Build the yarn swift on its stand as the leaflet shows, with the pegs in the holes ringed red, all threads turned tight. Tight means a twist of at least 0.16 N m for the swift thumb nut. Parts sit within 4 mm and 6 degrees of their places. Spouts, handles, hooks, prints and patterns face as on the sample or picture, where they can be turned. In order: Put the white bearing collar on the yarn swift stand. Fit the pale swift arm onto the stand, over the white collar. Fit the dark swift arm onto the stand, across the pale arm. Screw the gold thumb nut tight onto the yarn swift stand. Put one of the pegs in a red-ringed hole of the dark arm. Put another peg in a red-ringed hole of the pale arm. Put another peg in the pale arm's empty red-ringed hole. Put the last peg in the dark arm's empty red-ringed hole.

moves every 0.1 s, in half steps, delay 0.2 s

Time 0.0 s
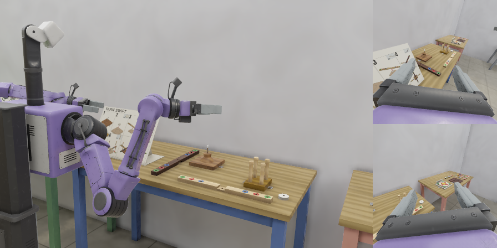C512 R532551539596507527528479406094e448623507 L399577681599516499498506400094e264553661

hold
R500496500 L500496500
R500486500e500486500 L500486500e500486500
R500472500e500472500 L500472500e500472500
R500454500e500456500 L500454500e500456500
R500440500e505442498 L500440500e501442498
R500434500e508436497 L500434500e500436496
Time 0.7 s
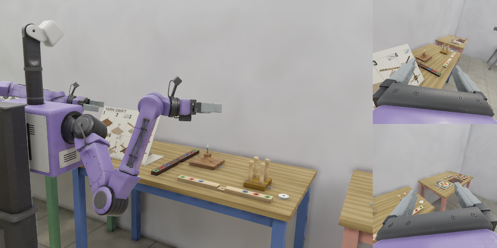C512 R532549539596507527528479406094e448621507 L399575681599516499498506400094e264551661

R500438500e505440498 L500438500e501438496
R500442500e503444499 L500442500e501442498
R498446499e500446500 L500444500e500446500
R498446499e500446500 L500446500e500446500
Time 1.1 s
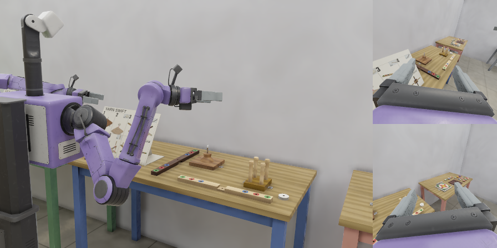C512 R532540540596507528528479406094e449612506 L399566681599516499498506400094e265542660

R498450499e497450501 L498450499e500450500
R500450500e497450501 L498450499e500450500
R500448500e497448501 L500448500e500450500
R500446500e500446500 L500446500e500446500
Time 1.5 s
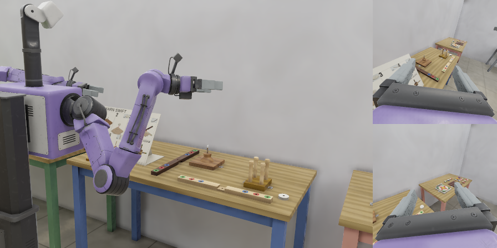C512 R532531539596507527528479406094e449603506 L399557681599516499498506400094e265533660

R500446500e500446500 L500446500e500446500
R500448500e497448501 L500450500e500448500
R500456500e492454503 L500458500e499454504
R500470500e490468505 L500470500e499468504
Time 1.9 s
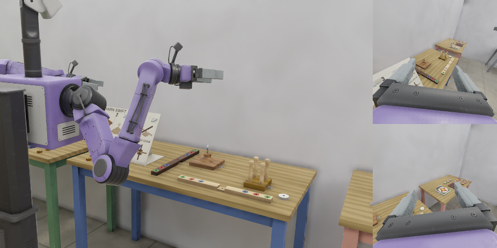C512 R532522540596507527528479406094e449594506 L399548681599516499498506400094e264524660

hold
hold
hold
hold
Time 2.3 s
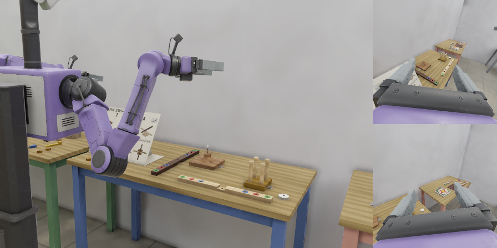C512 R532516539596507527528479406094e448588507 L399542681599516499498506400094e264518661

B500500498
B500500493
B500500484
B500500474
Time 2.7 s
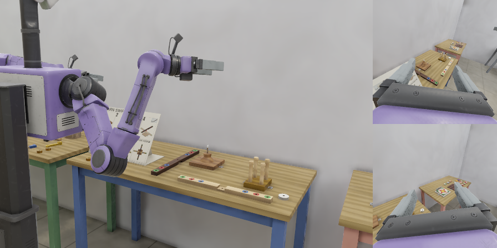C512 R532516539596507527528479406094e447588507 L399542681599516499498506400094e264518661

R501500498 B500500464
R501500496 B500500456
R500500496 L503500499 B500500449
B500500442
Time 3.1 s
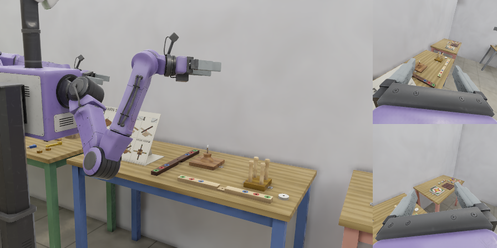C512 R529516524598507519520479404094e443588501 L408542677598516491490506401094e271518667

B500500436
B500500430
R499500497 L501498498 B500500425
B500500421
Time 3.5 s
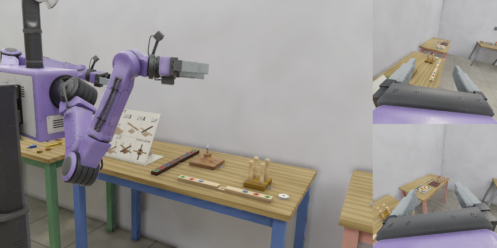C512 R519516494600507502503479402094e431588487 L427542666595516473472506404094e290518680

B500500419
B500500417
L500500500 B500500416
B500500416
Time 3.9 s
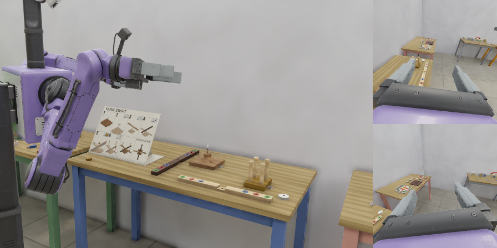C512 R498516458597507478480479404094e411588472 L449542647586516452451506413094e318518692

B500500418
B500500421
B500500424
B500500428
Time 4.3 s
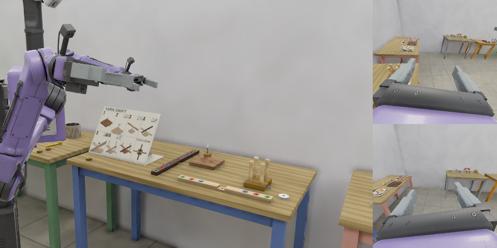C512 R467516427589507455457479412094e387588462 L466542621572516432431506428094e350518698

B500500433
B500500440
B500500447
R502498501 L499500502 B500500455
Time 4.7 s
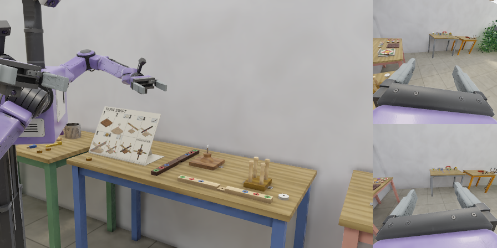C512 R436516407578507438440479423094e364588457 L475542597556516419418506444094e378518696

B500500462
B500500471
R501500503 L499500502 B500500480
B500500490
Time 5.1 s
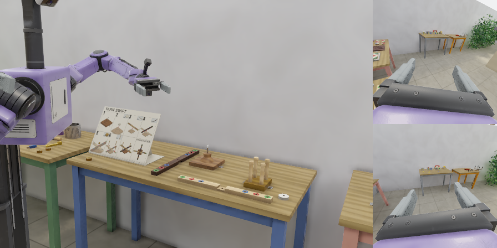C512 R415516398569507428431479431094e349588457 L478542582546516412411506455094e396518692

R503500503 L500500504 B502500497
B508500500
L501500503 B516500501
B525500501
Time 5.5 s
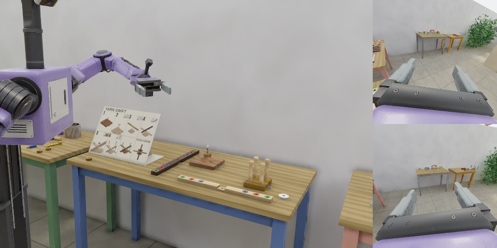C512 R411516397567507426429480433094e345588458 L479542579543516411410506457094e401518690

B534500501
B542500501
B549500501
B555500501
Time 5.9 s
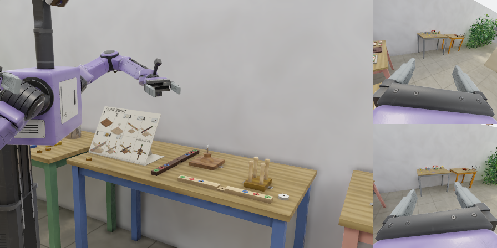C512 R423516397567507427429480433094e355588458 L490542579543516411410506457094e411518691

B560500500
R504500500 B564500500
B568500501
B571500501
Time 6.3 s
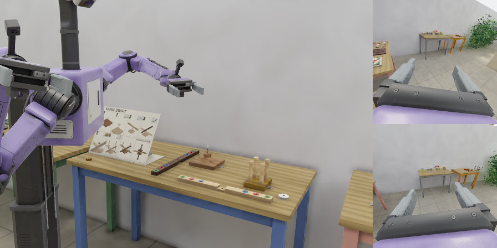C512 R447516398568507427429479433094e378588458 L514542580544516411410506457094e433518691

B572500501
B572500501
B571500501
B569500501
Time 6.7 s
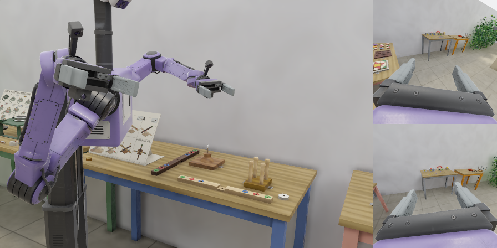C512 R479516398568507427429479433094e407588459 L545542581544516411410506457094e463518692

B566500501
B562500501
B557500501
B551500500
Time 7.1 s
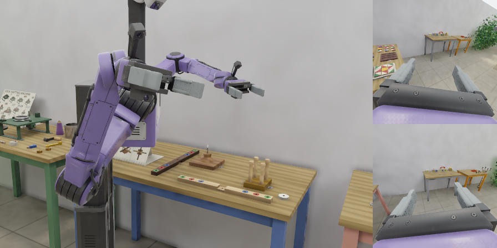C512 R508516399568507427429479432094e437588460 L574542582544516412410506456094e492518693

B544500500
B536500500
B528500501
B520500500
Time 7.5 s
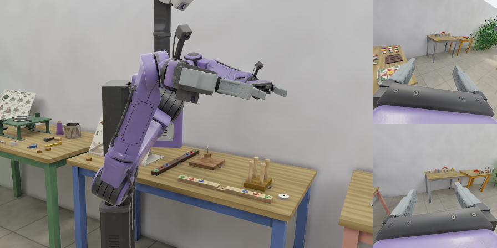C512 R530516400568507427429479432094e460588460 L595542583544516412410506456094e514518694

B511500500
B503500502
B500500508
B499500517
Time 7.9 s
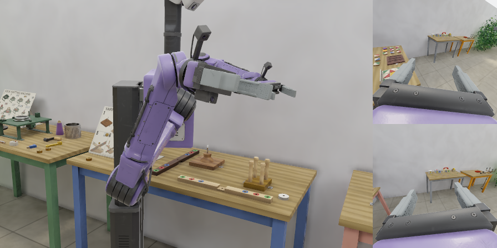C512 R537516400568507427429479432094e469588461 L603543583544516412410506456094e523518694

B500500527
R506500502 L505502504 B500500536
B500500544
R503500503 L500500504 B500500552
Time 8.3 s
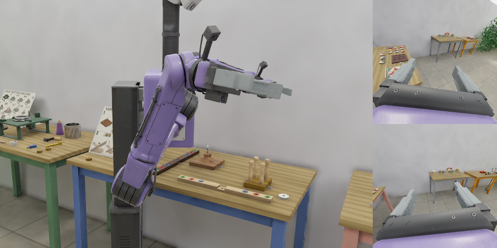C512 R545516404572507431434479428094e473588460 L600542590549516414413506451094e517518696

R499498502 B500500560
B500500567
B500500572
B500500576
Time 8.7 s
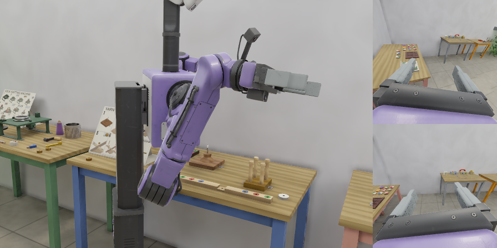C512 R571516417582507444446479418094e490588461 L595542610562516423422506438094e498518700

R501500503 B500500579
B500500582
R499500502 L497498501 B500500583
B500500583
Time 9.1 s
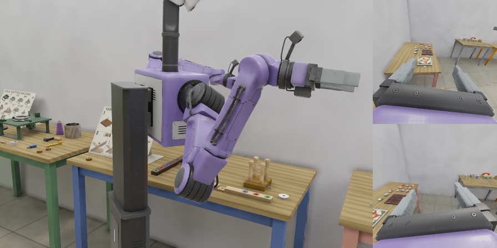C512 R604516442593507464466479408094e513588465 L583542635578516439438506422094e468518701

B500500582
B500500580
B500500577
B500500573
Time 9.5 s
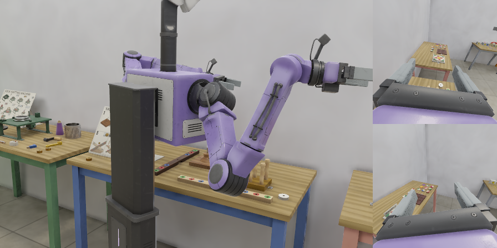C512 R631516476599507487489479403094e538588477 L564542659590516460459506409094e436518694

B500500567
B500500560
R499500497 L501500498 B500500553
B500500546
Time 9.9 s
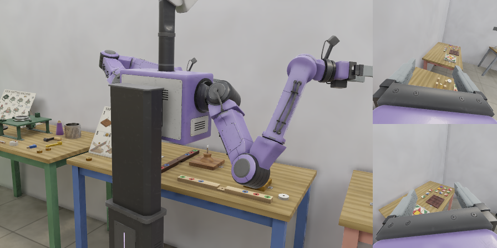C512 R647516510599507508509479403094e556588492 L543542674597516480479506402094e410518682

L503500499 B500500537
B500500528
R501500496 L503500499 B500500519
R501500496 B500500509
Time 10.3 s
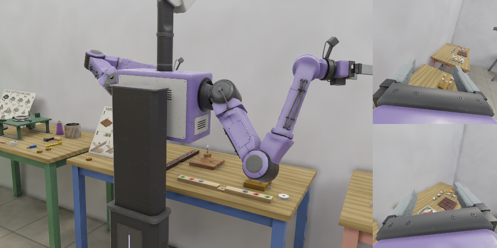C512 R653516531598507521522479405094e566588503 L529542681598516492491506401094e395518671

R500500496
hold
hold
L500500500
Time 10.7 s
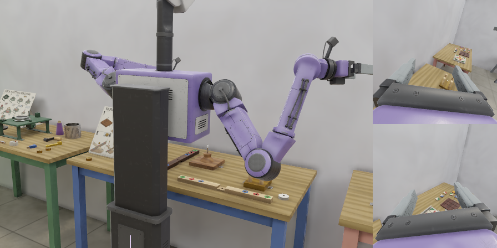C512 R654516535597507523524479405094e568588506 L527542683599516495494506400094e392518668

hold
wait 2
R500486500
R500470500
R499436502
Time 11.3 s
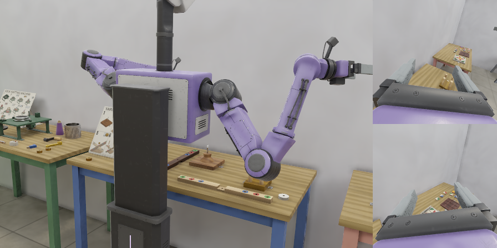C512 R654516535597507523524479405094e568588506 L527542682599516495494506400094e392518668

R500416504
R506432522495502502500
R514470542492502503497
R520520557489504506500
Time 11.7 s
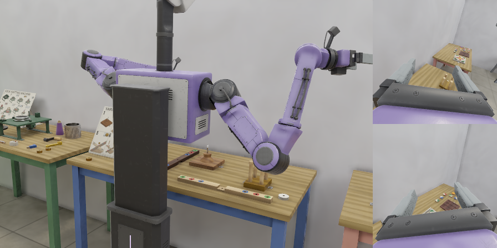C512 R654506535597507523524479405094e573581504 L527542682599516495494506400094e392518668

R524556565488506508500
R523578567488506508500
R523586567490506509497
R522588564489504511500
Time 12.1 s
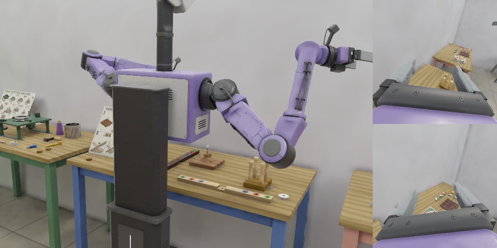C512 R657509544597512520523474406091e577575502 L527542682599516495494506400094e392518668

R522588564489504511500
R523588567489504513500
R523590567490506513500
R523590567492506514500
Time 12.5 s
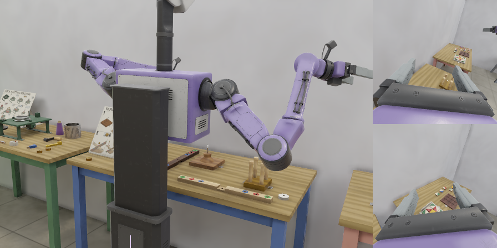C512 R661523555597519516521470407088e575576501 L527542682599516495494506400094e392518668

R519590566492506516496
R516590562493506517500
R513588561493506517500
R507590559493508517500
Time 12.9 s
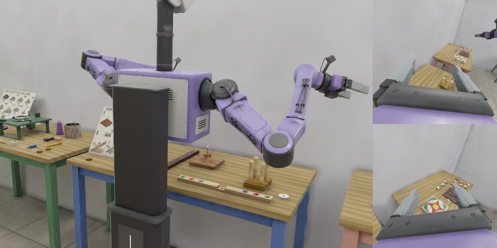C512 R665538566596527512521467408084e578573501 L527542682599516495494506400094e392518668

R501590556495508517497
R494590554495508517500
R489590549497506518500
R481590548497506518500
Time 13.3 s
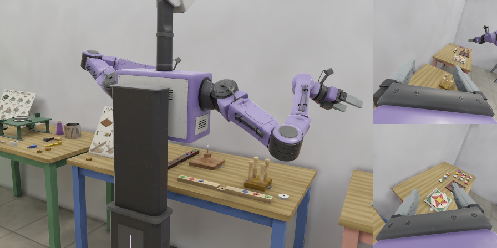C512 R666553575593536507520466408081e583568502 L527542682599516495494506400094e392518668

R476590544499508519497
R469590541501508520500
R464592537501508520500
R456592536503508520500
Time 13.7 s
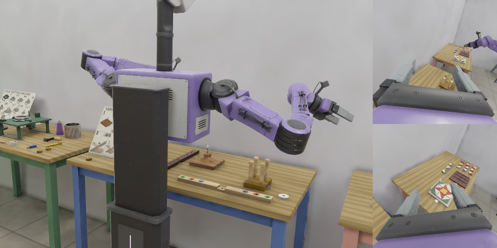C512 R663567583589545502519467408078e588564504 L527542682599516495494506400094e392518668

R449592532503510520497
R442592529503510520500
R436592526505510521500
R428592523506510522500
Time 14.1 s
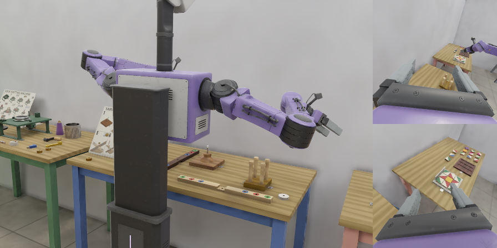C512 R656582589584555499518471406075e593560507 L527542682599516495494506400094e392518668

R423592521507510520497
R417592519509510521500
R414592518509510521500
R412592515511512521500
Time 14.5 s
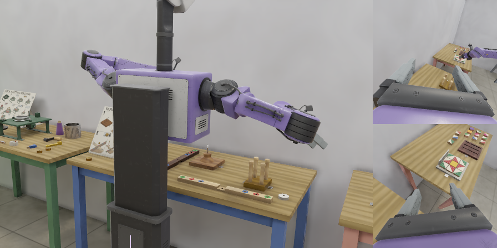C512 R645598593577564496515476404072e597558511 L527542682599516495494506400094e392518668

R412594517512512520497
R411594519514512520500
R410594521514512518500
R414592518514514518500
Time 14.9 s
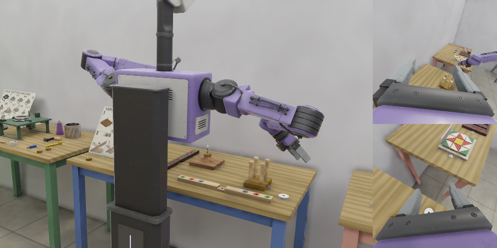C512 R630613596569572496511484402069e602554516 L527542682599516495494506400094e392518668

R415590514514516518497
R417588515516514519500
R421584516517512517500
R447574514512508513500
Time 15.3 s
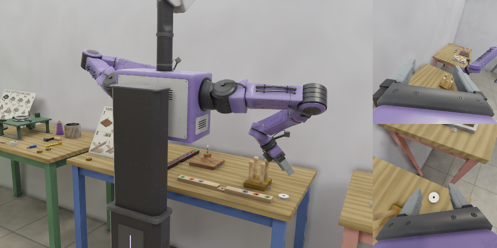C512 R617628599562578497505492400066e612539535 L527542682599516495494506400094e392518668

R475562509509506510500
R498544506
R506528502
hold
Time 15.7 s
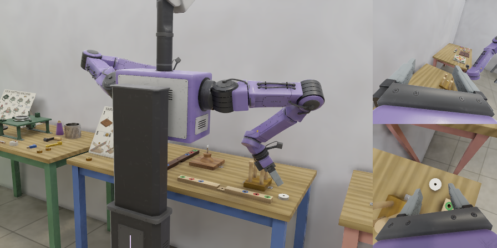C512 R609640601557582499500499400066e614538551 L527542682599516495494506400094e392518668

hold
hold
hold
R508512501
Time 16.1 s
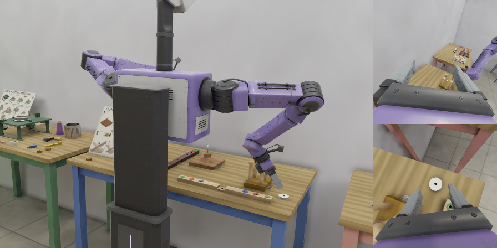C512 R609642601556583500500500400066e615539552 L527542682599516495494506400094e392518668

R519524501
R532544500
R539554500
R539556500
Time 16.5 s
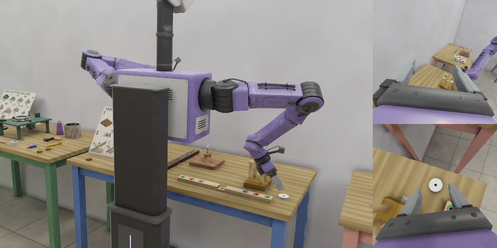C512 R611645601556583500500500400066e615540552 L527542682599516495494506400094e392518668

R532548500
R522532500
R513520499
R506510500
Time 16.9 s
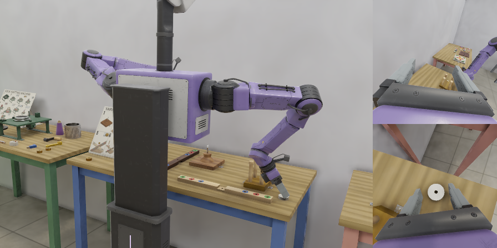C512 R617653601556583500500500400066e615543555 L527542682599516495494506400094e392518668

hold
hold
hold
R500500500500500500460
R500500500500500500460
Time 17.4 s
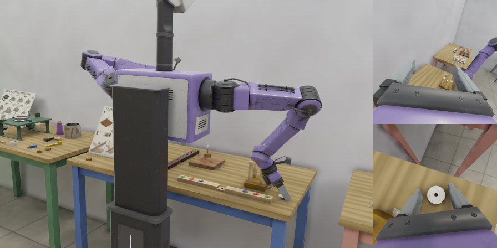C512 R618655601556583500500500400066e615544556 L527542682599516495494506400094e392518668

R500500500500500500460
R500500500500500500490
R500496500500500500490
R500486500500500500490
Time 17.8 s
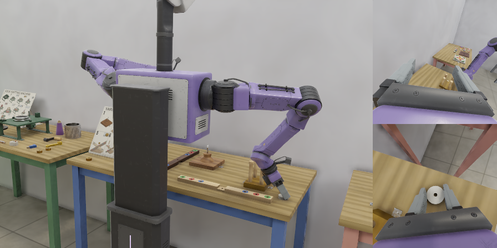C512 R618655601556583500500500400042e615544556 L527542682599516495494506400094e392518668

R500470500
R501440498
R501408498
R501382498
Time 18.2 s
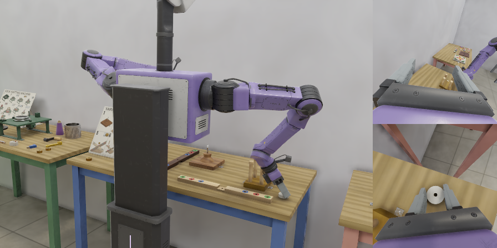C512 R618652601556583500500500400042e615543555 L527542683599516495494506400094e392518668

R497368501
R489364511498496499500
R476372527498490499500
R456402558498478499500
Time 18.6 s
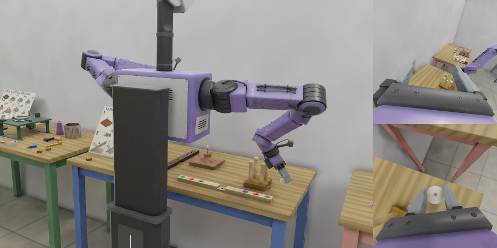C512 R619634601556583500500500400042e613540539 L527542682599516495494506400094e392518668

R436438587501468498500
R421470609501460498500e524418641
R412492620500456500500e514434656
R407502622499454502500
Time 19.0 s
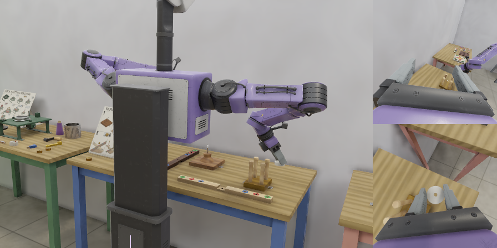C512 R612618611556582507512500401042e612538536 L527542682599516495494506400094e392518668

R404504624501454503500
R403504621501454503500
R402502623501454503500
R403502621501454503500
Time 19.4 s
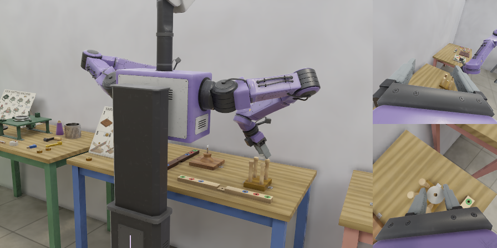C512 R597618630553582520537499407042e613528562 L527542682599516495494506400094e392518668

R402502623501454503500
R403502621501454503500
R405502622501454503500
R405502622502454501500
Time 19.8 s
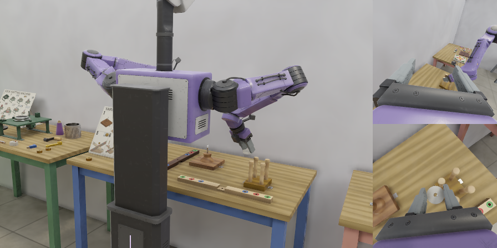C512 R582618650546583532559499419042e608527581 L527542683599516495494506400094e392518668

R405502622502454501500
R403500621502454501500
R404500619501454503500
R406500620501454503500
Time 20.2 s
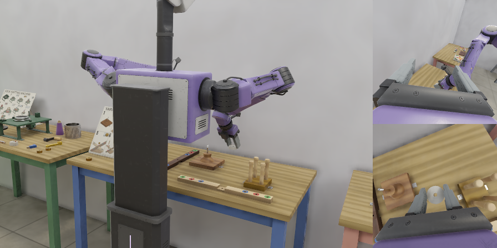C512 R567619670536583543577499437042e601529597 L527542682599516495494506400094e392518668

R406500618502454501500
R411500611502458501500
R421502598502462501500
R441512574502472501500
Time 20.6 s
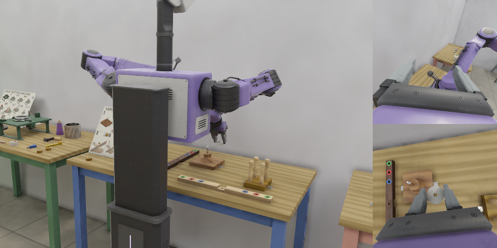C512 R551619689524583550591499458042e591532608 L527542682599516495494506400094e392518668

R462524552502480501500
R483530528
R495528513
R500522504
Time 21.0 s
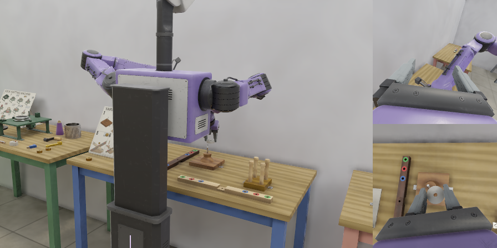C512 R541622701516583553596499473042e583537615 L527542683599516495494506400094e392518668

R500514500
R500508500
hold
hold
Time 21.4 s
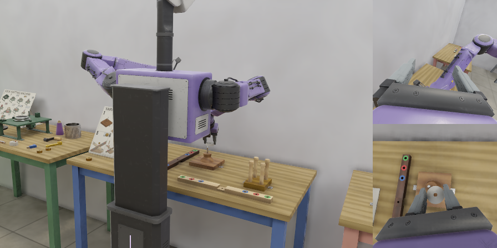C512 R541625702515583554597500474042e582540616 L527542682599516495494506400094e392518668

hold
R500500506
R496500516
R492500525
R490500531
